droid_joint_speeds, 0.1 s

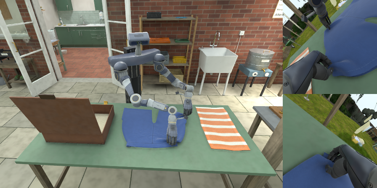R joints -3 67 -67 34 20 -73 80, 696 -86 815, 3 -2 -100, 80 -60 3, 22, tips 15 34 122, 21 69 124, 4 72 124, -13 71 122, -28 73 109. L joints 58 45 -70 92 58 -71 -24, 516 207 836, 0 0 -100, -74 67 0, 0, tips 17 -46 122, 20 -62 126, 3 -59 125, -13 -54 122, -28 -55 109. Torso joints 549. Base. Camera 1283 -702 1744, -74 43 -52, 51 86 -2

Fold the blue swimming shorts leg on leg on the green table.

[0.00, 0.00, 0.00, 0.00, 0.00, 0.00, 0.00, 0.87, -0.003, -0.040, 0.020, 0.001, 0.020, 0.008, 0.000, 0.000, 0.000, 0.000, -0.025, 0.000, 0.000, -0.014, 0.000, 0.00, 0.00, 0.00, 0.00, 0.00, 0.00, 0.00, 1.00, 0.000, 0.000, 0.000, 0.000, 0.000, 0.000, 0.000, 0.000, 0.000, 0.000, 0.000, 0.000, 0.000, 0.000, 0.000, 0.000, 0.000, 0.000, 0.00]
